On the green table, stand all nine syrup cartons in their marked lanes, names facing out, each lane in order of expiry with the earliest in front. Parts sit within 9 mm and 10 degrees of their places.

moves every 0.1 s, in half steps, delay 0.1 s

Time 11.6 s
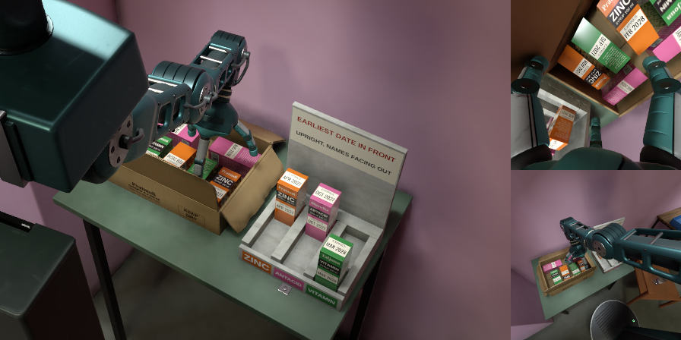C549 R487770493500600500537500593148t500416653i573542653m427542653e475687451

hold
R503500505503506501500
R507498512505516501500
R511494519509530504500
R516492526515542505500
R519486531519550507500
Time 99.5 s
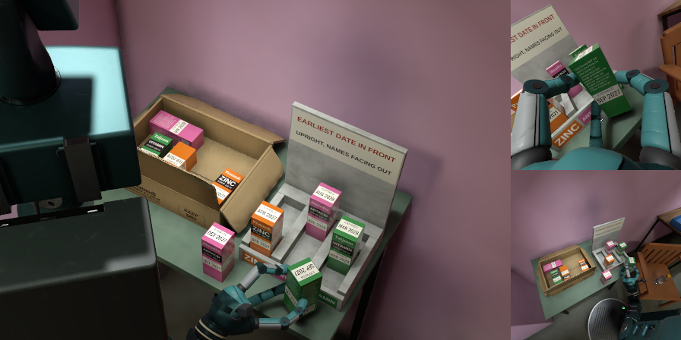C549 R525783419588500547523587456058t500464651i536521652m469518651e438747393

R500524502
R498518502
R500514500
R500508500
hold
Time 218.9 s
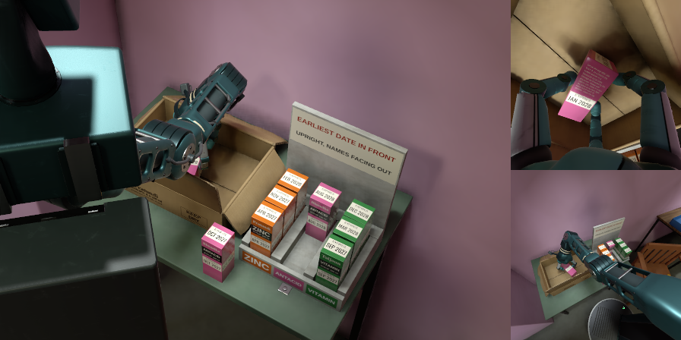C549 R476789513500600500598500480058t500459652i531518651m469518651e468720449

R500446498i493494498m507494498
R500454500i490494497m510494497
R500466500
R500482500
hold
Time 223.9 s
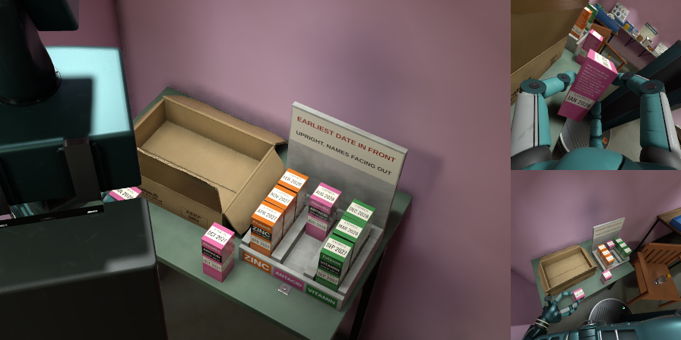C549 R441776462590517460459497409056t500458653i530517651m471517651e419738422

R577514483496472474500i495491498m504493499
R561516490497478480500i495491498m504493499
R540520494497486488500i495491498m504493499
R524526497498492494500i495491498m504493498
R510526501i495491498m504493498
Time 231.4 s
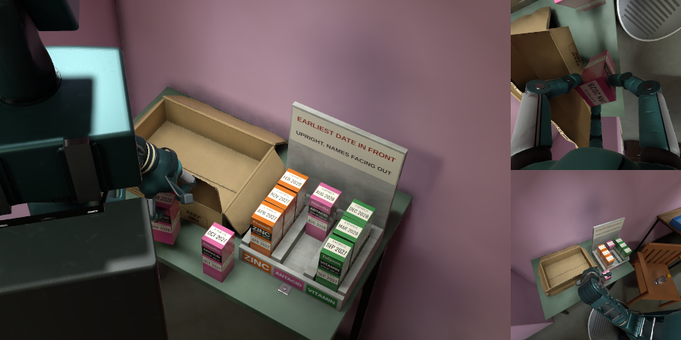C549 R462770462504598517404509475049t500466652i527516652m470517652e443748390

hold
R500482494498500494500
R501464490497500488500m513491495
R503444486495502482500m513491495
R509430485495504476500m513491495
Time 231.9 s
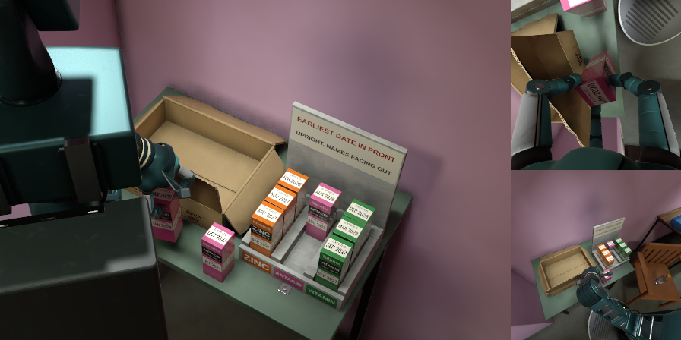C549 R463763460513598515404516475049t500466652i527516652m470517652e443748393

R519418487494504474500m513491495
R529416488490506473500m513491495
R543426485485510477500m513491495
R555440481485512481500m513490495
R571450478485516487500m513490495
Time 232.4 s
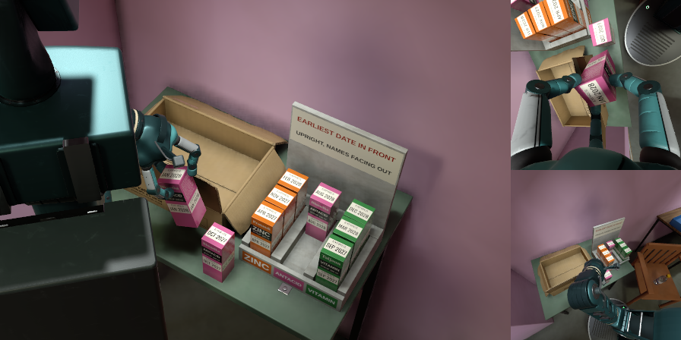C549 R473743455534594504408534480049t500466652i527516652m470517652e442746408

R584454477487518491500m512490495
R591460479490516497500m512490495
R595464484496512500500m512490495
R599470488502510502500m512490496
R599478488506508502500m512490496
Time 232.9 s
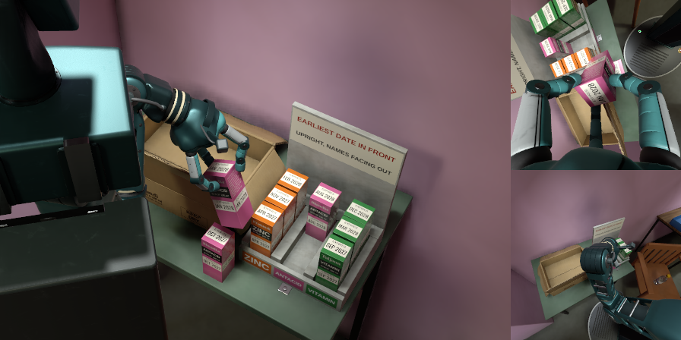C549 R497733450535593493407535490049t500466652i527516652m470517652e452742420

R601488488508506504500m512490496
R601498490512504507500m512489495
R595514494513504509500m512489495
R586530497515504513500m512489495
R578550505517502517500m512489495
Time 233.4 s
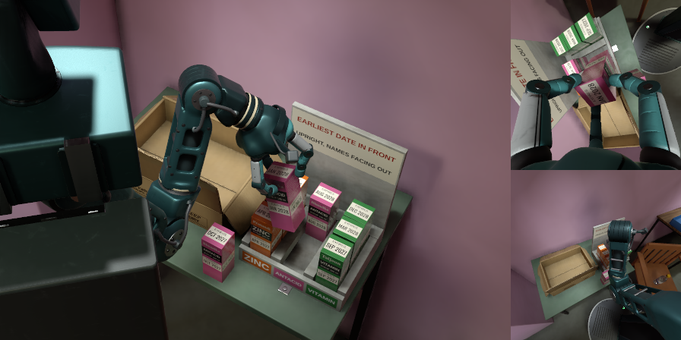C549 R523735448527596501404527498049t500466652i527516652m470517652e467739420

R567568512519502519500m512489495
R551576513519502519500m512489495
R535576514517500515500m512489495
R521568511513500511500m512489495
R510556509508500506500i490493496m512489495
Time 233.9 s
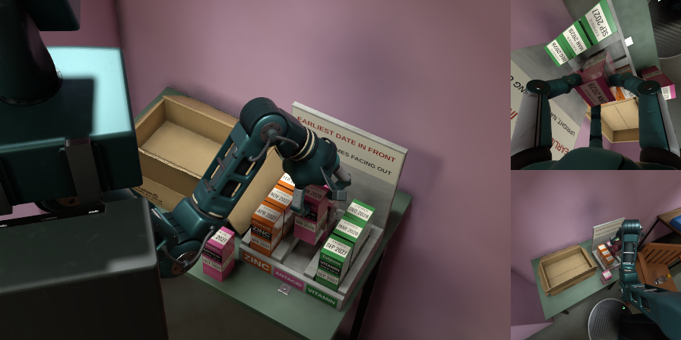C549 R536753450512598514401512501049t500466652i527516652m470517652e471740412

R502542506504500504500i490493497m512489495
R500530504i490493497m512489495
R498516502i490494497m512489495
Ri490493496m512489495
Ri490493496m512488495
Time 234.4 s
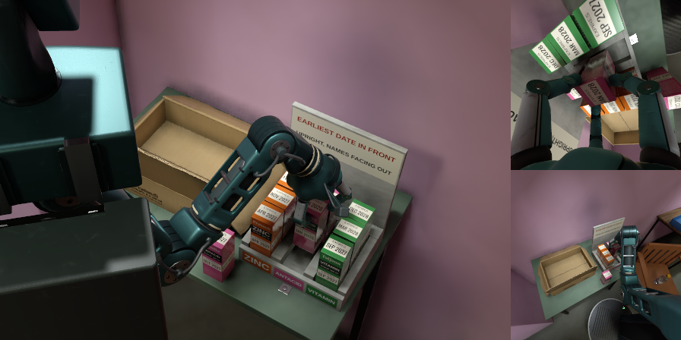C549 R536760451510598516400509502050t500466652i527516652m470517652e469742410

Ri490493496m512488495
Rt500511496i490494496m512488495
R504502504i491494496m512488495
R506506508i491494496m512488495
R504510508i491494497m512488495
R500514504i491494497m512488495
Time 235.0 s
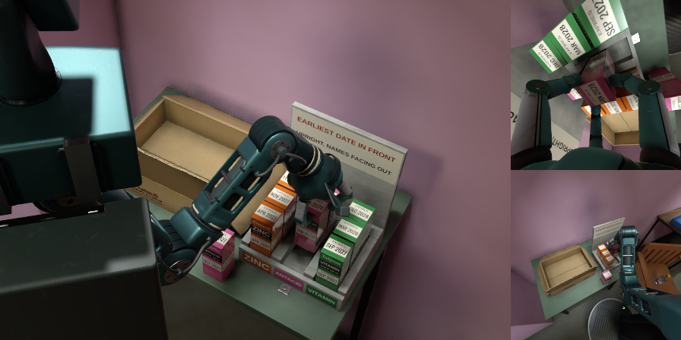C549 R537761453510598516400510501049t500466652i527516652m470517652e469741410

R500518502i491494497m512488495
R502520502i491494497m512488495
R502520502t500511497i491494497m512488495
R502520502i491494497m512488495
R502518502i491494497m512488495
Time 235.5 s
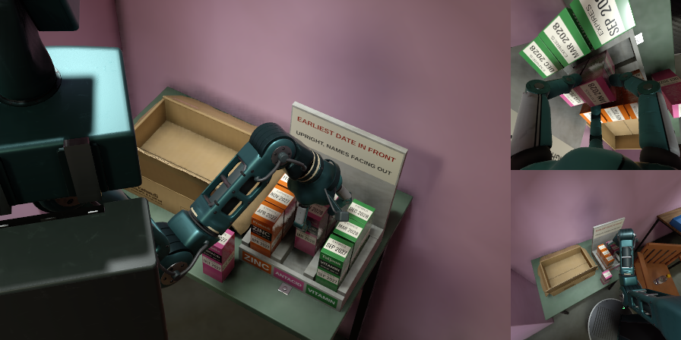C549 R538767453510598516400510501050t500466652i527516652m470517652e468742409

R500516502i491494497m512488495
Ri491494497m512488495
R500502500i491494497m512488495
Ri491494497m512488495
Ri491494497m512488495
R500500500t500509498i493495498m509491497
Rt500503499i498498499m503497499
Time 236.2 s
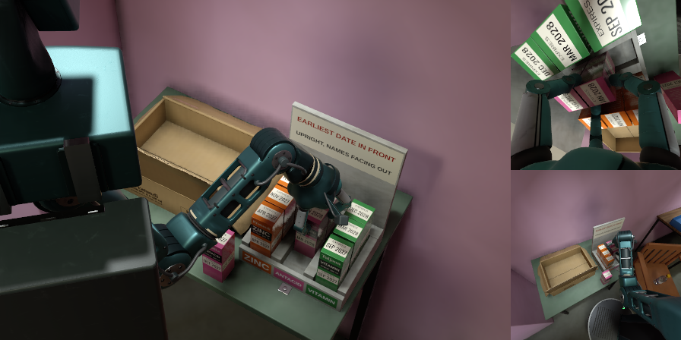C549 R538769454510598516400510502051t500465652i528516652m469518652e467742409

Rt500499500i501500500m499500500
Rt500499500i501501500m499501500
Rt500498500i502501500m499501500
Rt500498500i502501500m498501500
Ri502501500
hold
R500498500i503502500
R500484500
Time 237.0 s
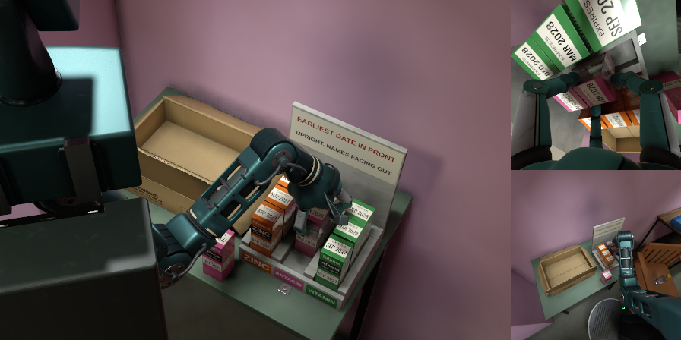C549 R538769454510598516400510501057t500462652i530518652m467519652e467742409

R500468500t500499500
R496462498
R490460497
R475466490
R455474485t500499500i501501500m499500500
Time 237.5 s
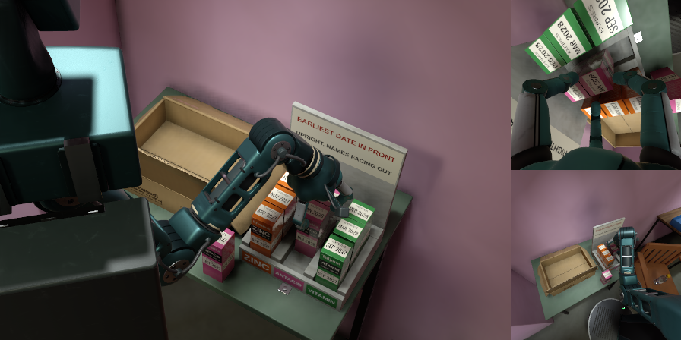C549 R536760453510598516401510502060t500461652i533519652m467519652e468742410

R433486478498500500500
R419492473
R410500471
R408504468
R408508470
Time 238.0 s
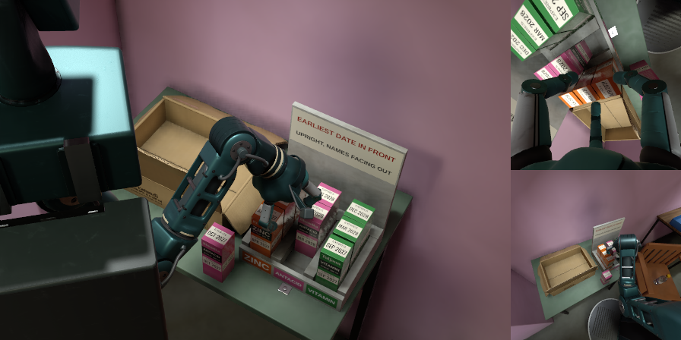C549 R516758446511598515401511502061t500461652i534519652m466519652e454746402

R409512475
R419516485
R430520496500500504500
R446526505
R463530512
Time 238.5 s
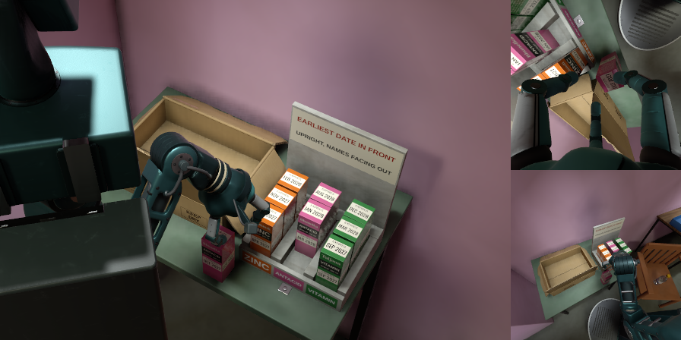C549 R494762442510598515400510502061t500461652i534520652m466520652e442748389

R481530511
R492526508
R498516502
hold
hold
